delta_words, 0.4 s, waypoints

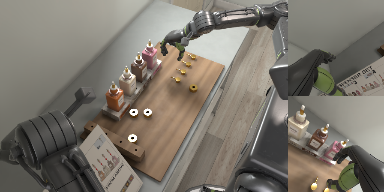R 114 763 830, 0 100 0, -82 0 57, 51, tips 15 14 124, 24 80 125, 6 80 126, -10 40 66, -22 39 59. L -215 509 244, 0 100 0, 86 0 -51, 96, tips 15 12 123, 21 -106 124, 4 -106 125, -13 -107 122, -28 -104 102. Base. Camera 920, -1 78 63, 100 1 0

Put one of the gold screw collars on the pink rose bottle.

R right 100 down 100 near 68 ccw 2 open 1t500500500i500500500m500500500r500500500l500500500 L right 0 tipaway 0t500500500 B500500500
